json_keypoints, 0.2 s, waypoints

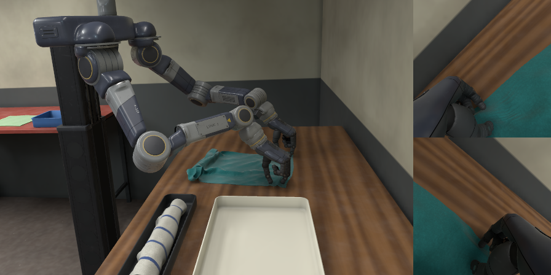R 580 -113 865, 0 1 -100, 100 -4 0, 13, tips 15 26 124, 15 64 125, 6 44 75, -10 40 66, -22 39 59. L 612 147 865, 0 0 -100, -98 18 0, 11, tips 15 -28 125, 15 -65 126, 6 -44 74, -10 -40 66, -21 -39 60. Base. Camera 566 -1257 1351, -17 94 -28, 99 16 -6
{"right": {"points": [580.4, -113.9, 985.1, 563.5, -112.5, 865.2, 596.5, -114.0, 865.1], "thumb": [14.8, 25.8, 124.3], "index": [15.1, 63.9, 125.2], "middle": [6.1, 43.9, 74.5], "ring": [-9.8, 40.1, 66.0], "little": [-21.7, 39.4, 59.0]}, "left": {"points": [611.7, 147.1, 985.5, 596.6, 149.4, 865.4, 627.4, 143.7, 865.5], "thumb": [15.0, -28.1, 124.5], "index": [15.2, -64.9, 125.5], "middle": [6.2, -43.9, 74.3], "ring": [-9.8, -40.3, 66.0], "little": [-21.4, -39.2, 59.5]}, "base": [0.0, 0.0, 0.000]}

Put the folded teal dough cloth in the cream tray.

{"right": {"points": [587.8, -114.2, 979.5, 571.3, -113.1, 859.7, 601.4, -114.5, 859.3], "thumb": [14.8, 25.0, 124.4], "index": [15.9, 56.0, 125.4], "middle": [6.0, 43.9, 74.7], "ring": [-9.9, 40.3, 64.7], "little": [-21.3, 39.7, 58.8]}, "left": {"points": [616.9, 146.2, 980.3, 606.4, 148.3, 860.3, 626.8, 144.1, 860.3], "thumb": [15.0, -35.5, 124.6], "index": [16.2, -56.6, 125.6], "middle": [6.1, -44.0, 74.3], "ring": [-9.9, -40.4, 65.4], "little": [-21.2, -38.7, 60.1]}, "base": [-0.5, -0.2, 0.000]}
